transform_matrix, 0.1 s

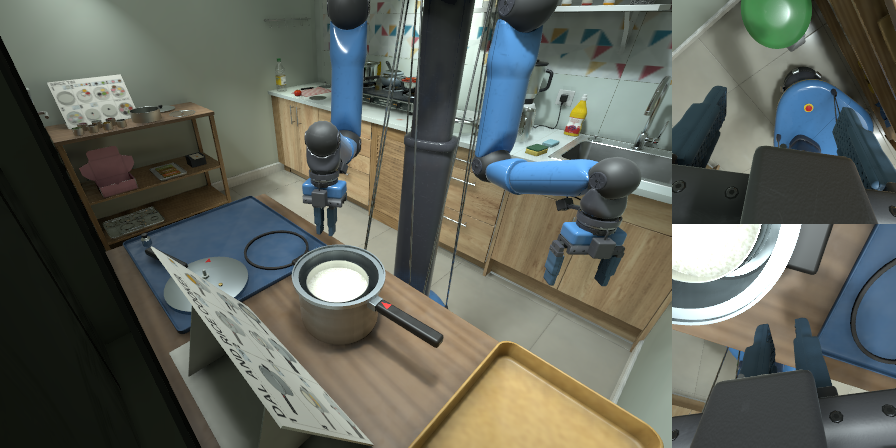R 437 -88 160, 7 4 -100, 21 -98 -3, 20. L 310 452 131, 5 5 -100, 44 -90 -2, 94. Base. Camera 1031 291 620, -73 -43 -54, -50 87 -2
right matrix: 0.974 0.214 0.073 0.437 0.212 -0.976 0.042 -0.088 0.080 -0.026 -0.996 0.160; gripper: 0.020
left matrix: 0.898 0.438 0.049 0.310 0.436 -0.899 0.048 0.452 0.065 -0.022 -0.998 0.131; gripper: 0.094
base: 0.000 0.000 0.000

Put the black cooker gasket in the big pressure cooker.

right matrix: 0.975 0.214 0.052 0.416 0.213 -0.977 0.029 -0.132 0.057 -0.017 -0.998 0.132
left matrix: 0.898 0.438 0.049 0.311 0.436 -0.899 0.049 0.452 0.065 -0.023 -0.998 0.131
